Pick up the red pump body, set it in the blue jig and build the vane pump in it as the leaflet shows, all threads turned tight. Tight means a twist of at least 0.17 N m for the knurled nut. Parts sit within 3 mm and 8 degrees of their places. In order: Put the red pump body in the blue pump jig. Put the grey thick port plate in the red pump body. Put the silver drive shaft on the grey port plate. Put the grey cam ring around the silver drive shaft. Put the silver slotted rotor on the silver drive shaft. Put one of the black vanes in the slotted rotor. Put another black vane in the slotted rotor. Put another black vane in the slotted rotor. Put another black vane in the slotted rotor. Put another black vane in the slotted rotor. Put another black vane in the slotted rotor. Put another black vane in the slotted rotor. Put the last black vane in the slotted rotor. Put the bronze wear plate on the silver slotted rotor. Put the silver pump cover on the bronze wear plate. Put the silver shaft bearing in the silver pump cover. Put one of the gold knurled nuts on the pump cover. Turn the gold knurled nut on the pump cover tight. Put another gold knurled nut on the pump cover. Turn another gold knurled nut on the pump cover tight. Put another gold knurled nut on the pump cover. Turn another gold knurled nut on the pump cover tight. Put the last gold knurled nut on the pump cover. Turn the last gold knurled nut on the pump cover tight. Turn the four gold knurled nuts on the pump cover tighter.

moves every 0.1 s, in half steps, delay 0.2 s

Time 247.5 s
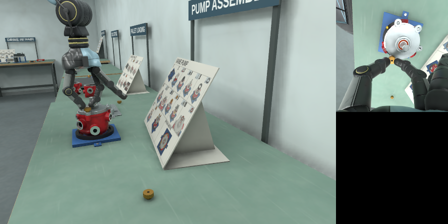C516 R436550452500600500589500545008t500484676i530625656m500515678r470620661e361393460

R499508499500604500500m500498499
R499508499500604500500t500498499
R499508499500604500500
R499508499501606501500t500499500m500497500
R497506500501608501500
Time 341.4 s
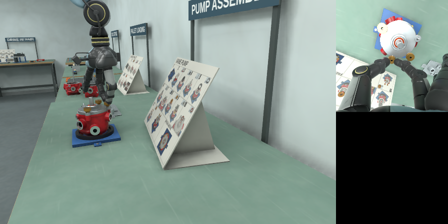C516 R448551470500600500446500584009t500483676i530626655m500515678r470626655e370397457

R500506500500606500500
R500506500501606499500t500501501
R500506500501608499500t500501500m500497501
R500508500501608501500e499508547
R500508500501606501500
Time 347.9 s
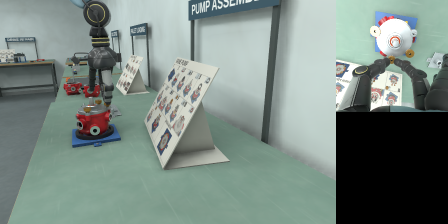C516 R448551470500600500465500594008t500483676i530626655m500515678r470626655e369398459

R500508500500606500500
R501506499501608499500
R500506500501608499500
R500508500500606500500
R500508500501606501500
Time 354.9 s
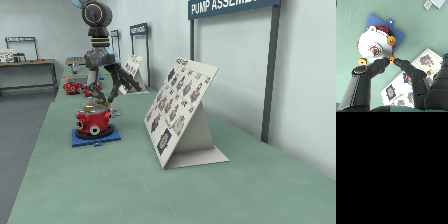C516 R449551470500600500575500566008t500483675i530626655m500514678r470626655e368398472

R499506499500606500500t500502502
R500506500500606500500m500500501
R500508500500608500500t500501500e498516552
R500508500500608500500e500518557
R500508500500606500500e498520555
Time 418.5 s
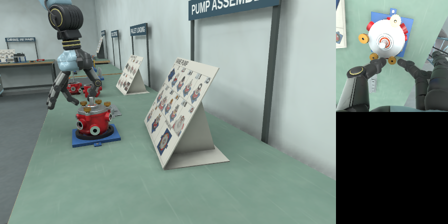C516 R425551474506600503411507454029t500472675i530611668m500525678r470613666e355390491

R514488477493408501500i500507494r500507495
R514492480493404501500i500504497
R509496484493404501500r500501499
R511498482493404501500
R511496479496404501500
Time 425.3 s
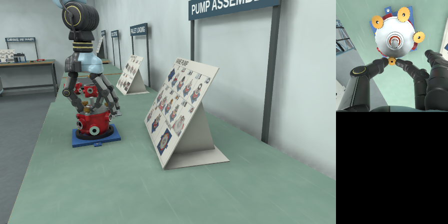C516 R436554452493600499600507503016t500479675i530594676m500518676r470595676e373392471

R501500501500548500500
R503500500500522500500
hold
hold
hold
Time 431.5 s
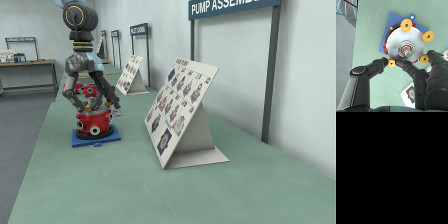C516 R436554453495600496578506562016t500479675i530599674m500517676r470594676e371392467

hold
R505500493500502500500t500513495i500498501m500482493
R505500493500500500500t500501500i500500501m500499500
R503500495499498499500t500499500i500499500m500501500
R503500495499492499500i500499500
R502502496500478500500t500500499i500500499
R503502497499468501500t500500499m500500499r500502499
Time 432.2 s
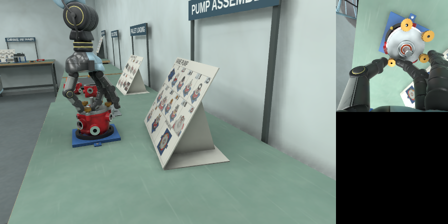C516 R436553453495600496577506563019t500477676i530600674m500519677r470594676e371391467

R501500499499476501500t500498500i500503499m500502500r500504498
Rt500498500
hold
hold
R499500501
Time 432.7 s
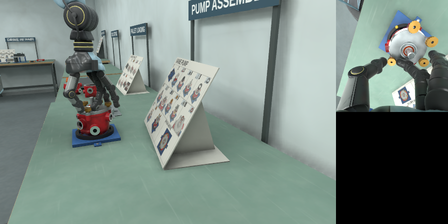C516 R436554452496600495565507576023t500475675i530602673m500521676r470597674e371391466

Ri500499500
Rt500501500
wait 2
R500500500500498500500t500502501i500523484m500500502r500527483
Rt500504501m500498502
hold
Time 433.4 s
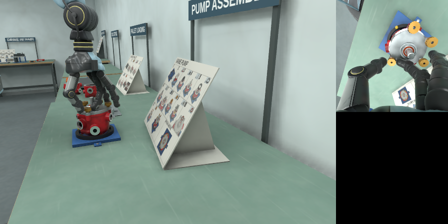C516 R436553453496600495565507576024t500475675i530602673m500522677r470598674e371391466

Rt500499500m500496501
R499504499500502500500t500499499m500495500
Rt500503499m500499500
Rt500514496i500497503m500486495r500498501
Rt500523492i500494505m500472487r500495504
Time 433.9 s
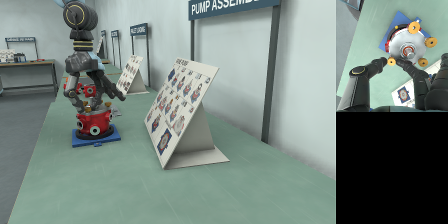C516 R436553453496600495565506576021t500475676i530624657m500519678r470624657e371391466

Rt500528487i500493506m500462479r500492506
Rt500527488i500492506r500492506
Ri500492506r500492506
Ri500492506m500462480r500492505
Ri500492505r500492505
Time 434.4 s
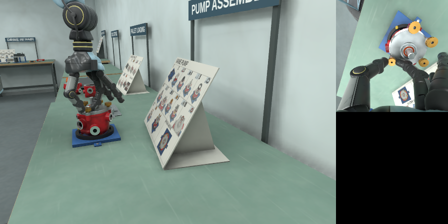C516 R436553452496600495565506576016t500479675i530618663m500519677r470617663e371391466

Ri500492505r500492505
Ri500492505r500492505
R500502500500514500500i500492505r500492505
R500502500500536500500i500492504r500492504
R501502499500540500500i500493503r500491504
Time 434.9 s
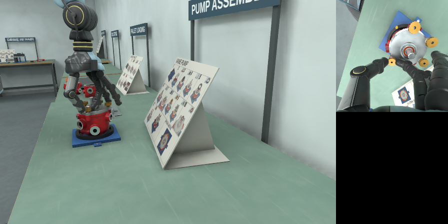C516 R436553452496600495565506576016t500479675i530606671m500519677r470606670e371391466

R501502499500524500500
R503502497500510500500i500495502
hold
hold
hold
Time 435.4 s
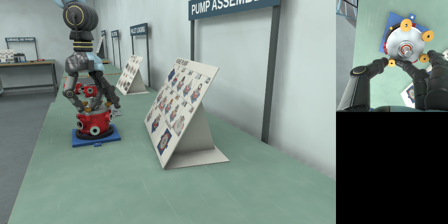C516 R436553453495600496578506562016t500479675i530599674m500518677r470595676e371391467

R503502495500526500500
R503502495500546500500
R505502493499540499500
R505502493499520499500
hold
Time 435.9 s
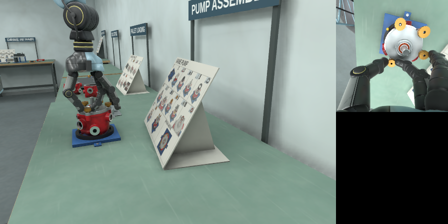C516 R436553453494600497588507547015t500479675i530600673m500518677r470595676e371392468

hold
hold
R503502495500496500500t500514495i500498501m500480492
R503502495500492500500t500499500i500501500m500499500
R503502495500492500500i500499500m500501500
R502502496i500499500
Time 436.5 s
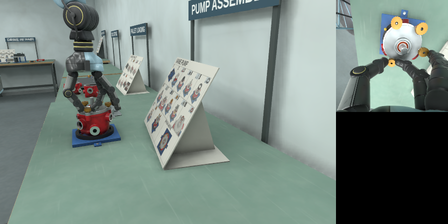C516 R436553453494600497589506545016t500478676i530598674m500518677r470595676e372392468

Rt500500499
Ri500501500m500501500r500502499
Rt500496499i500502500m500506500r500504498
Rt500495500i500509495m500508501r500516491
Rt500494500i500518489m500509501r500520489
R500490500t500498500i500518488m500508501r500517490
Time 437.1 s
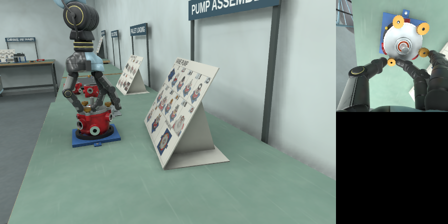C516 R436553453495600497588506548022t500475675i530601673m500520677r470596675e372392468

R500472500i500514490r500515490
R501454516i500508493m500502501r500510492
R503448543500496500500m500498500r500507494
R510458577500492500500i500503497m500497500r500504497
R513474604499488501500
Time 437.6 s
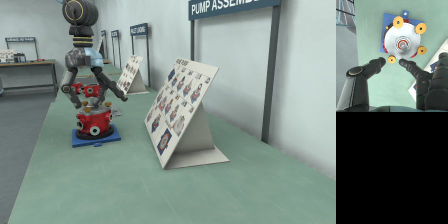C516 R436549453495600497588506548035t500471675i530621660m500529678r470621660e367390467

R512498607499488501500
R509528588500488500500
R507548556503492500500
R503552524
R503540506
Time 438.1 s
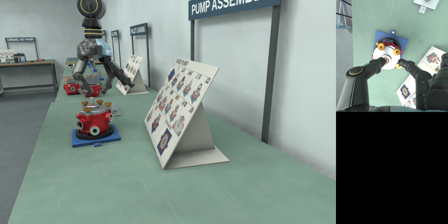C516 R439545475495600495583507555032t500471675i530624657m500527678r470625657e365390474

R499526499
R501512499
hold
R500500500
hold
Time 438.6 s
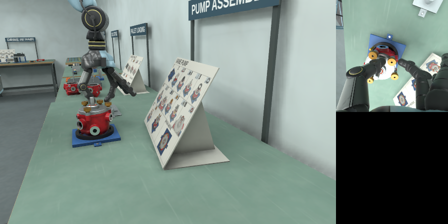C516 R440554478495600497582506557032t500471675i530624657m500526678r470625657e372393477

hold
hold
R500500500500498500500t500502500m500497500
R499500499t500504500m500495500
hold
Rt500504500m500495500
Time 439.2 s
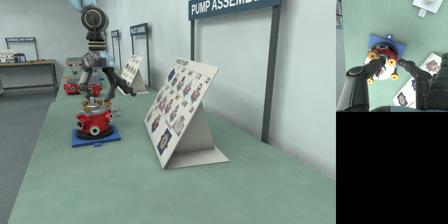C516 R440554479495600497582506557031t500471675i530624657m500526678r470625657e372393477

Rt500504500m500495500
Rm500495500
Rt500504501m500501500
Rt500504499i500499501m500492497r500499501
Rt500513495i500495504m500477490r500495504
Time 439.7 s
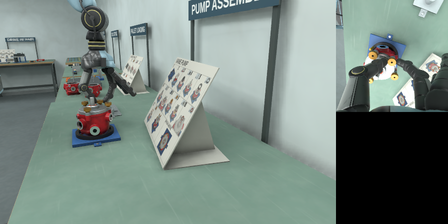C516 R439554478495600497582506557021t500477676i530624657m500521679r470625657e372393477

Rt500522490i500493506m500463481r500493506
Rt500524488i500492506m500461479r500493506
R500500500500502500500t500524489i500492506m500461480r500492506
Ri500492506r500492506
Ri500492505r500492506
Ri500492505m500462480r500492505
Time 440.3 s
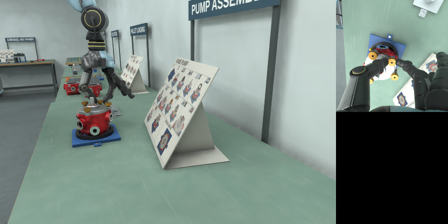C516 R439554478495600497582506557016t500479675i530615664m500518677r470615665e372393477

R500498500499516501500i500492505r500492505
R501498499499546501500i500492505
R500500500500554500500i500492504r500494503
R500498500500532500500i500491504r500495503
Ri500493504r500495503
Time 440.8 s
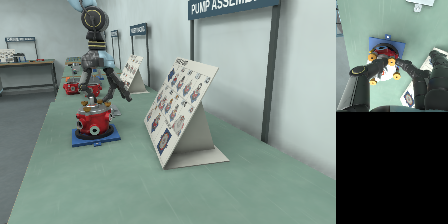C516 R440554478494600497592507540016t500479675i530603672m500518677r470605672e372393478

R500500500r500495502
R500498500500500500500r500498501
hold
Ri500499500r500497501
Rr500498501
hold
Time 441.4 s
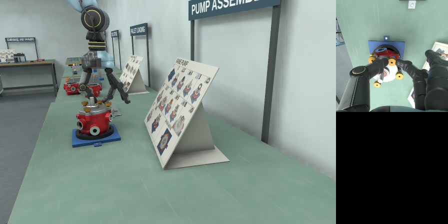C516 R440554478494600498594506532016t500479675i530594677m500518677r470597676e372393478

R500500500500506500500r500498500
R499500499500532500500
R499498499500554500500
R499498499501544501500
R500498500501520501500
hold
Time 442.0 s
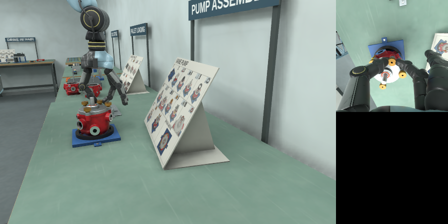C516 R439554478494600499599506509016t500479675i530594676m500519677r470594676e372393479

hold
hold
R499500499500532500500
R499500499500558500500
R499498499500548500500
hold
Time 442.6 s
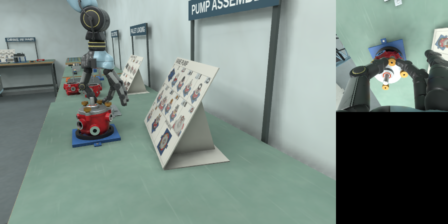C516 R439554478494600500600506498016t500479675i530594676m500519677r470594676e372394480

hold
hold
hold
R499500499500532500500
R499500499501558501500
R499498499500550503500e498504518
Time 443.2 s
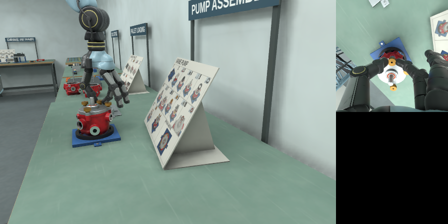C516 R439554478494600502597506478017t500479675i530594676m500519677r470594676e372394481

hold
hold
hold
hold
R496500493500524500500
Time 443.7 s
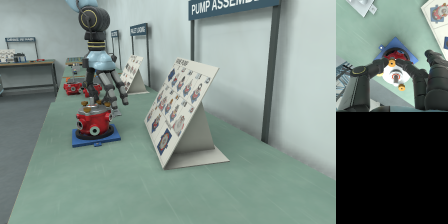C516 R440554479494600503587506452016t500479675i530594676m500518678r470594676e371394484

R496500493500544500500
R496500493499538501500
hold
hold
hold
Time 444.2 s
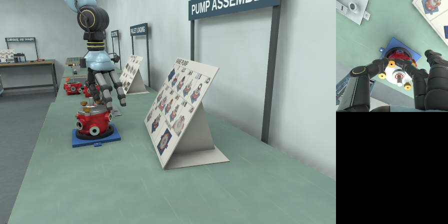C516 R440553479495600504576506435015t500479675i530594676m500517677r470594676e371394485

hold
R496502493500524500500
R496502493500542500500
R496500493500536500500t500524489m500466482
hold
hold
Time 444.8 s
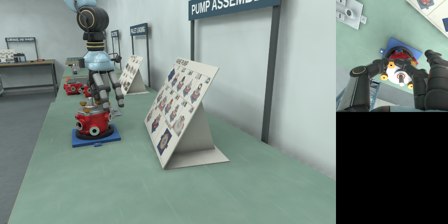C516 R440554479496600505565506424012t500480675i530594676m500515677r470594676e370394486

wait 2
Rt500512495m500482492
R495500494499496501500t500499500m500499500
R495500494499492501500m500501500
R495502494500484500500
R496502496500452500500t500501500
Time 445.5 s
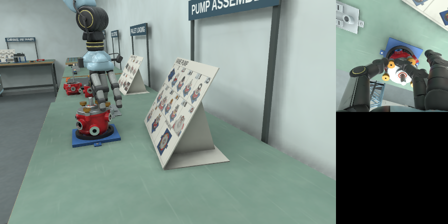C516 R440553479496600505560506420014t500478675i530594676m500516677r470594676e370394486

R497502497499418501500t500500499i500502499m500501500r500502499
R500502497499398501500t500498499m500504500
R501502499499392501500t500498499m500505500
R501500499500392500500t500499499
R501500501499392499500m500501500
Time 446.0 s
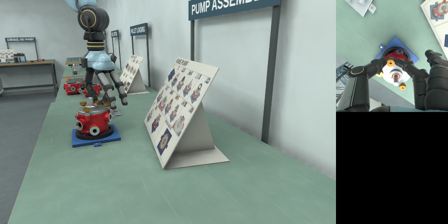C516 R439554478494600503591506458021t500474675i530595676m500518677r470595675e371394483

R501500501499394499500
R501500501500402500500t500502499
R501500499500438500500
R500500500500476500500t500503499
hold
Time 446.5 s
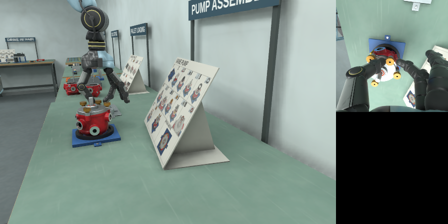C516 R439554478495600497588506548027t500471675i530596676m500521677r470596675e372393477

R501500501t500503500
R501500499500500500500
Rt500504500
hold
Rt500504499
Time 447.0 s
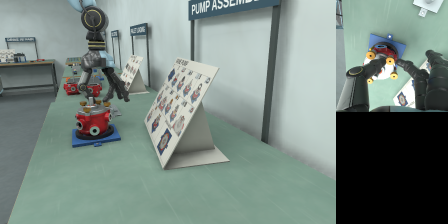C516 R439554478495600496582506557026t500472675i530596676m500521677r470596675e372393476

R501500501
R499500501t500499501i500529481m500498501r500529482
R494498500500498500500t500498501m500497501
R492498500m500496501
R493498498500500500500m500495500
R497500500500502500500t500501500m500499500
Rt500507498i500498502m500489495r500499500
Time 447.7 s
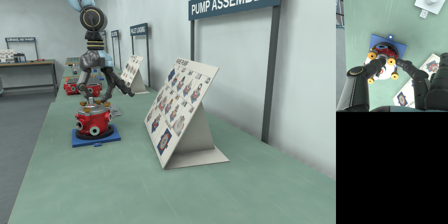C516 R438553478495600496581506558024t500472676i530623658m500519679r470623658e371393476

Rt500516495i500494505m500476489r500496503
Rt500524491i500493506m500464481r500493506
Rt500523490i500492506m500462479r500492506
Rt500523490i500492506m500461479r500492506
Ri500492506r500492506
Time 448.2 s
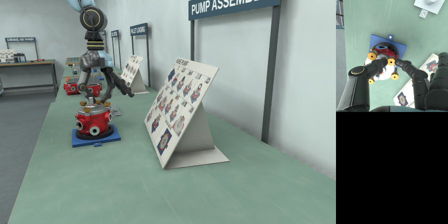C516 R438553478495600496582506557016t500477675i530619662m500517677r470620661e371393476

Ri500492505r500492505
Ri500492505r500492505
Ri500492505r500492505
Ri500492505r500492505
R497500497500504500500i500492505r500492505
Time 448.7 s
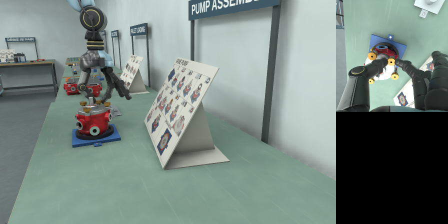C516 R438553478495600496582506557016t500477674i530607670m500517678r470607670e371393476

R497500497500524500500
R497498497500542500500
R499498499500534500500
hold
R497500497
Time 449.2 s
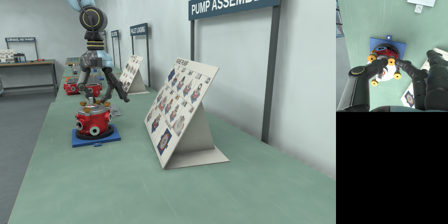C516 R438553478495600497591506542016t500478674i530598675m500517678r470598675e371393477

hold
hold
R497500497501526501500e501502513
R497500497501546501500
R499500499499538501500
hold
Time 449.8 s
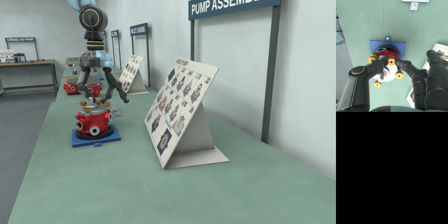C516 R438553478494600499595506530016t500478674i530598675m500517678r470598675e371393478

hold
Rt500521491m500460477
hold
hold
R497502497501526499500
R499502496501546499500
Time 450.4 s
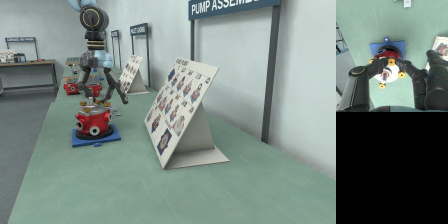C516 R438553478493600498598507520016t500478674i530598675m500517678r470598675e371393480

R499502496500538500500
hold
Rt500518493m500459476
hold
hold
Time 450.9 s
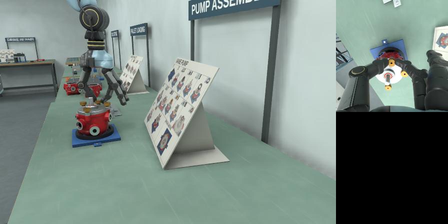C516 R438553479493600500600507499014t500480673i530598675m500517678r470598675e371393481

R498502491499496499500t500509497m500478490
R498502491499492499500t500501500m500500501
Rt500499500m500501500
R499502493500498500500
Rt500499500m500499499
R500502497t500499500
